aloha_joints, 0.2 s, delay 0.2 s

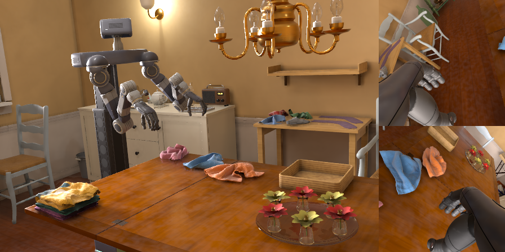R joints -53 22 61 127 -12 -100 -20, 420 -199 983, 0 -1 -100, 100 1 0, 60, tips 15 9 125, 21 84 126, 4 84 125, -13 85 122, -28 87 109. L joints 52 40 -77 124 10 -109 60, 429 203 983, 0 0 -100, -91 -42 0, 59, tips 15 -10 125, 21 -84 126, 4 -84 125, -13 -85 121, -27 -87 109. Torso joints 628. Base. Camera 1765 -1621 1362, -60 78 -19, 80 60 -7
[0.900, 0.699, -1.336, 2.157, 0.173, -1.906, 1.044, 0.62, 0.015, -0.010, 0.125, 0.021, -0.084, 0.126, 0.004, -0.084, 0.125, -0.013, -0.085, 0.121, -0.027, -0.087, 0.109, -0.920, 0.388, 1.069, 2.216, -0.204, -1.750, -0.341, 0.62, 0.015, 0.009, 0.125, 0.021, 0.084, 0.126, 0.004, 0.084, 0.125, -0.013, 0.085, 0.122, -0.028, 0.087, 0.109, 0.628, 0.000, 0.000, 0.000]

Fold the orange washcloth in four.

[0.892, 0.701, -1.334, 2.154, 0.172, -1.909, 1.047, 0.62, 0.015, -0.009, 0.125, 0.021, -0.084, 0.126, 0.004, -0.084, 0.125, -0.013, -0.085, 0.121, -0.028, -0.087, 0.109, -0.915, 0.390, 1.071, 2.214, -0.200, -1.749, -0.345, 0.63, 0.015, 0.010, 0.125, 0.021, 0.084, 0.126, 0.004, 0.084, 0.125, -0.013, 0.085, 0.122, -0.028, 0.087, 0.109, 0.628, -0.018, 0.077, 0.002]
